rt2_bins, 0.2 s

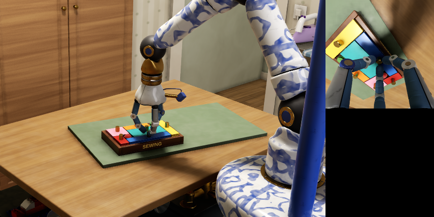R 509 83 69, 2 -1 -100, -13 99 -1, 16, tips 0 -18 145, 13 7 145, -13 7 145. Base. Camera -575 1094 720, 66 -65 -37, -69 -72 4

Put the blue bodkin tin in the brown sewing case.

0 121 127 151 128 128 128 189 128 120 129 136 132 129 120 133 129 128 128 128
